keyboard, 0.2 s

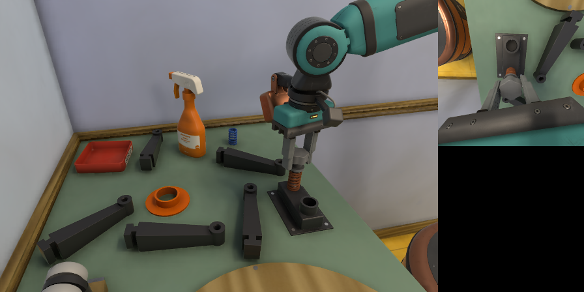R 157 319 489, 0 100 0, -90 0 -44, 40. Camera 424, 0 50 86, 100 1 0

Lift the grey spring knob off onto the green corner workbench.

> q24 x10
